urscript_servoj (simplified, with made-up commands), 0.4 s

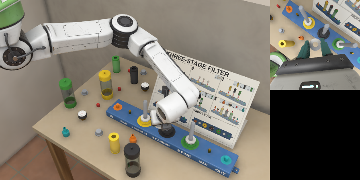R joints 34 85 107 84 -74 -102 22, 534 -421 171, 41 31 -86, 61 -79 0, 38. Torso joints 498. Base. Camera -144 -689 1002, 65 35 -68, 45 -89 -3
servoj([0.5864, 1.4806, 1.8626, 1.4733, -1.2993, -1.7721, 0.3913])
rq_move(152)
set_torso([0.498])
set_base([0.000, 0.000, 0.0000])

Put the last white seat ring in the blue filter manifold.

servoj([0.5010, 1.5325, 1.8470, 1.4039, -1.2902, -1.7535, 0.5595])
rq_move(164)
set_torso([0.500])
set_base([0.000, 0.000, -0.0001])
